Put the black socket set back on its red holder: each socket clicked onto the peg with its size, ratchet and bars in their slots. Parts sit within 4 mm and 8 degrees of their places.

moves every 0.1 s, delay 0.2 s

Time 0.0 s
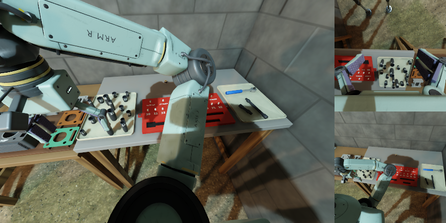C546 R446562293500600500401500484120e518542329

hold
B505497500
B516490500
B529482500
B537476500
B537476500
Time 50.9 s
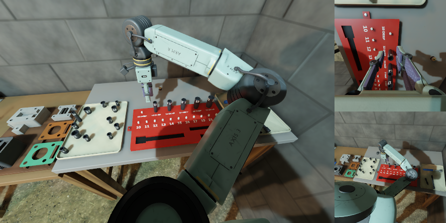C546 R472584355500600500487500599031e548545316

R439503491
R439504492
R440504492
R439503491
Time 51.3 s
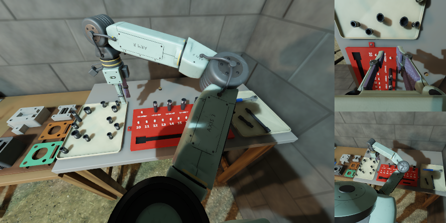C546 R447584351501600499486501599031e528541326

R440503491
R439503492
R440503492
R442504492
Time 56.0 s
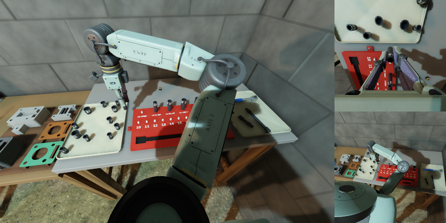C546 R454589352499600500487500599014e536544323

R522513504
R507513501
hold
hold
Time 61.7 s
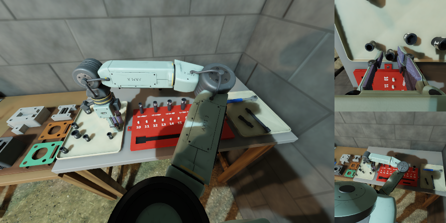C546 R444606332500600500487500599035e534551327

hold
hold
hold
hold
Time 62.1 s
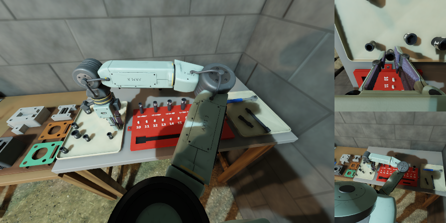C546 R444606332500600500487500599021e534551327

R500496500
R501489500
R508482501
R521477504
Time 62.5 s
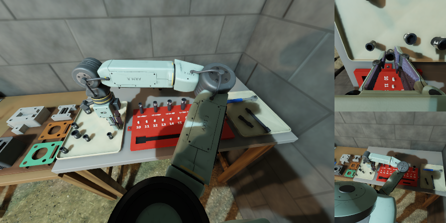C546 R444604332500600500487500599021e534550327

R538480507
R552488509
R559495510
R561497511
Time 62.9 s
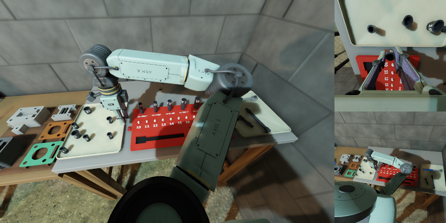C546 R458597334499600500487499599021e547550319

R562498511e542503460
R561498511e538497456
R561498511e533497456
R562498511e529494454
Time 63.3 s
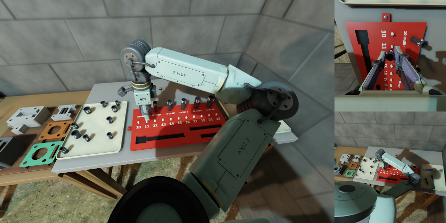C546 R484595339499600500487500599021e565553303

R557499510e522498461
R551502509e518506469
R537507507
R519512504
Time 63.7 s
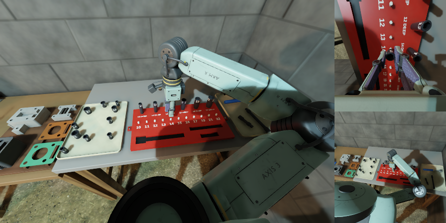C546 R509595343499600500487500599021e576553286

R506512501
hold
hold
hold
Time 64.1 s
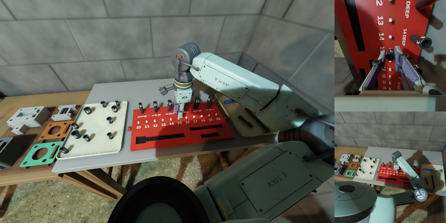C546 R514600344500600500487500599021e578556283

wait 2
R499504500
R499507501
R500509501
R500509500
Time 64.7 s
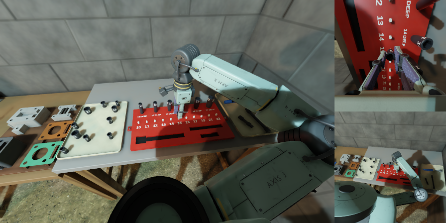C546 R514601344500600500487500599021e578557283

R500509500
R500511500
hold
hold
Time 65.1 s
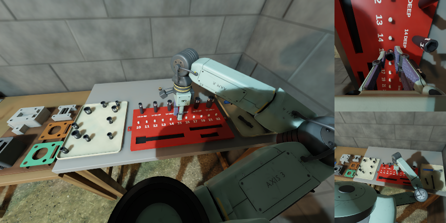C546 R514604344500600500487500599021e579558283

R500503500
R500499500
hold
hold
hold
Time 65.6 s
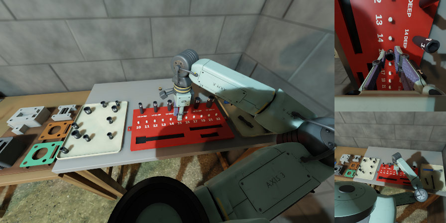C546 R514604344500600500487500599021e579558283

hold
R500499500500500500515
R500499500500500500512
hold
hold
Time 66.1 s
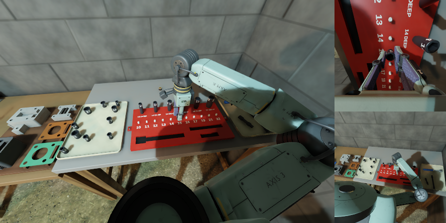C546 R514604344500600500487500599023e579558283

hold
hold
R500497500
R500490500
R495481499
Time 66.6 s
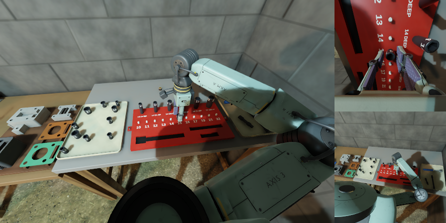C546 R514603344500600500487500599033e579558283

R486473496
R472475491
R457486486
R447498483
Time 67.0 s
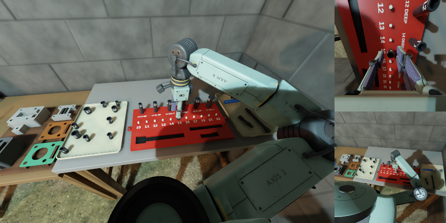C546 R508593342500600501487499599033e576552286

R444502482
R444503481
R443503481
R443503482e465494537
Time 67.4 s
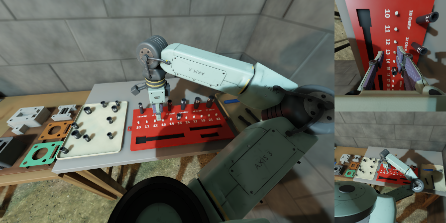C546 R485593335501600500487500599033e566545298

R443503482e462500540
R443503482e457507543
R443503481e452505540
R447504482e452499531
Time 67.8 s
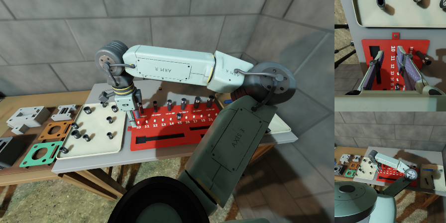C546 R461594327501600500487500599033e549543314

R453504485e456497523
R466506489e466508520
R482511495e482516515
R495511499e495513507
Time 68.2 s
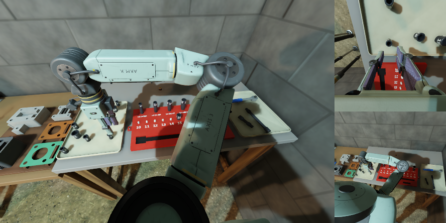C546 R442596321501600500486500599033e534543324

R499506500
hold
hold
hold
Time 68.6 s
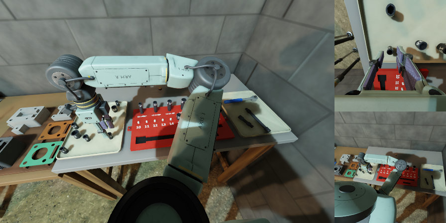C546 R439599320500600500487500599033e529547328

hold
R500507500
R500514499
R500517500
R500515500
R500510500
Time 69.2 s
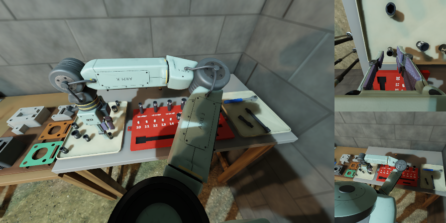C546 R439602320500600500487500599033e529548328

hold
hold
hold
hold
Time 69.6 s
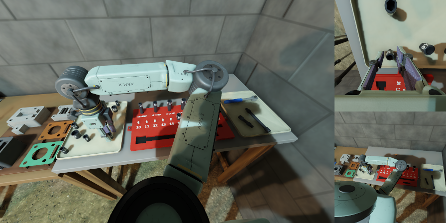C546 R439606320500600500487500599033e529550329

R500500500500500500467
hold
hold
hold
hold
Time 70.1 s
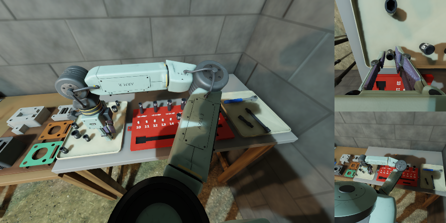C546 R439606320500600500487500599022e529550329

hold
hold
hold
R501495500
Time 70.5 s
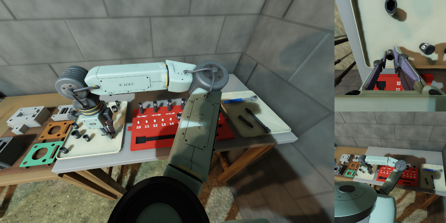C546 R439606320500600500487500599017e529550329

R501488500
R509481504
R524477511
R541479519
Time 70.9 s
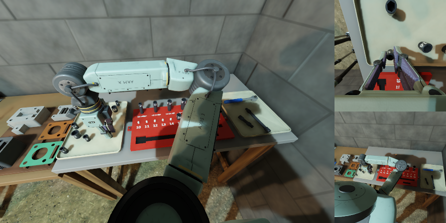C546 R441602320500600500487500599017e531549328

R553488524
R559495526
R561497527e547503464
R559498526e541498462
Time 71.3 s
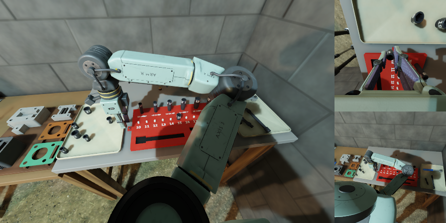C546 R458596328499600500487500599017e545550321

R554500523e533502467
R541505518e523497472
R522512511e512494482
R507513503e504497493
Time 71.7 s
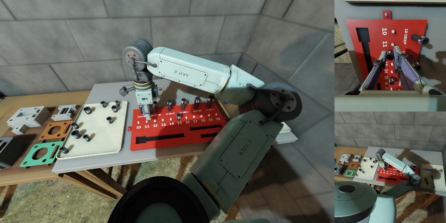C546 R484596340499600500487500599017e565552303

hold
hold
hold
hold
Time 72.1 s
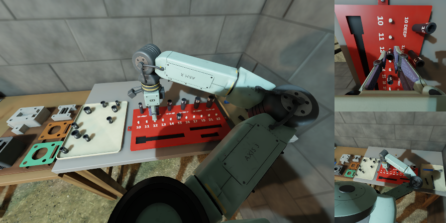C546 R486599340500600500487500599017e566551301

hold
R499504500
R499507501
R499509501
R500509500
R500510500
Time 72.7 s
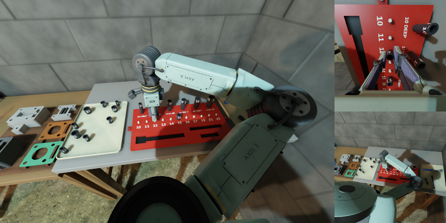C546 R485601340500600500487500599017e566552302

R500511500
hold
hold
R500503500
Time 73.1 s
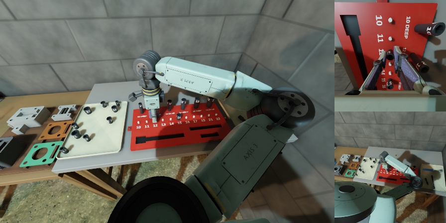C546 R485604341500600501487499599017e566554302

R500500500
R500499500
hold
hold
R500499500500500500520
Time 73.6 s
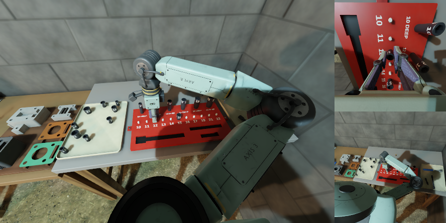C546 R485603340500600500487500599017e566553302

hold
hold
hold
hold
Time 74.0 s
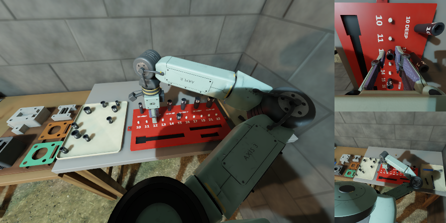C546 R485603340500600500487500599032e566553302

hold
R498496500
R496490500
R484487501
R465491501
